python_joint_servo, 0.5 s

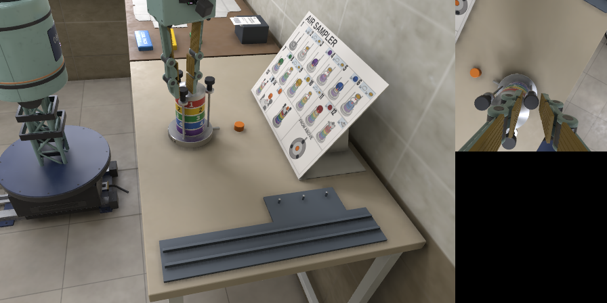R joints 52 40 98 0 42 -162, 525 -632 189, 0 0 -100, -94 -35 0, 32. Torso joints 151. Base. Camera 430 -1359 632, 22 72 -66, 97 -23 7
arm.servo_j([0.905, 0.702, 1.705, -0.005, 0.734, -2.830])
arm.gripper.move(0.032)
torso.move(0.151)
base.move(0.000, 0.000, 0.000)

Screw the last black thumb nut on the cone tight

arm.servo_j([0.905, 0.702, 1.706, -0.004, 0.734, -2.951])
arm.gripper.move(0.021)
